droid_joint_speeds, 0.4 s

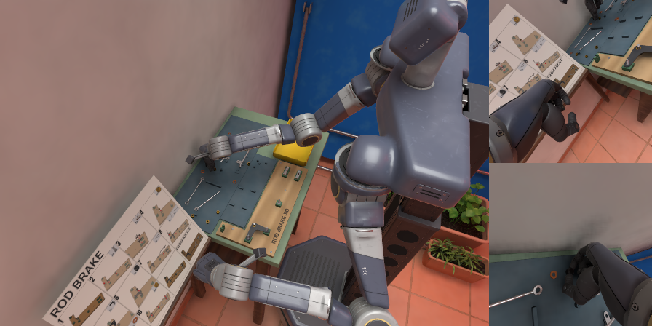R joints -24 46 -20 41 -23 -79 83, 605 -11 -4, 0 0 -100, 76 -65 0, 3, tips 18 33 106, 18 58 108, 6 44 68, -10 40 61, -21 40 55. L joints -66 -52 84 102 75 -63 -41, 362 398 65, 0 0 -100, -91 42 0, 8, tips 18 -30 106, 18 -64 108, 6 -43 74, -10 -40 66, -22 -39 60. Torso joints 656. Base. Camera 138 705 1005, 26 -59 -76, -92 -39 0

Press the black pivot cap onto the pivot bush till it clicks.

[0.01, -0.11, -0.02, 0.53, 0.02, -0.30, -0.28, 1.00, 0.000, 0.000, 0.000, 0.000, 0.000, 0.000, 0.000, 0.000, -0.008, 0.000, 0.003, -0.007, -0.001, 0.003, -0.006, 0.01, 0.00, 0.00, 0.00, 0.00, 0.00, 0.00, 0.91, 0.000, 0.000, 0.000, 0.000, 0.000, 0.000, 0.000, 0.000, 0.000, 0.000, 0.000, 0.000, 0.000, 0.000, 0.000, 0.000, 0.000, 0.000, 0.000]
